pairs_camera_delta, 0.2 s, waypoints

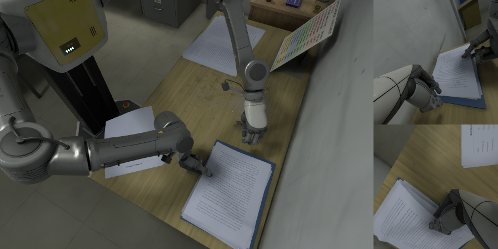R 68 170 733, 81 57 13, -36 32 87, 0, tips 17 40 135, 18 55 136, 7 49 68, -11 46 60. L 210 43 762, 1 57 82, -18 -81 57, 9, tips 16 -38 135, 25 -63 135, 7 -63 135, -10 -44 71. Base. Camera 761, 0 -53 -85

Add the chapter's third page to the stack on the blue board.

R: position x=-1 y=+2 z=-1 rotation rx=+0.1 ry=+0.0 rz=+0.0 thumb thumb_x=+2 thumb_y=+19 thumb_z=-7 index index_x=+3 index_y=-16 index_z=-6 middle middle_x=+0 middle_y=-1 middle_z=+0 ring ring_x=+0 ring_y=+0 ring_z=+0 | L: position x=+0 y=+1 z=+0 grip=+1 thumb thumb_x=+0 thumb_y=+0 thumb_z=+0 index index_x=+0 index_y=+0 index_z=-1 middle middle_x=+0 middle_y=+0 middle_z=+0 ring ring_x=+0 ring_y=+0 ring_z=+0 | base forward=+0 left=+0 turn_left=+0.0
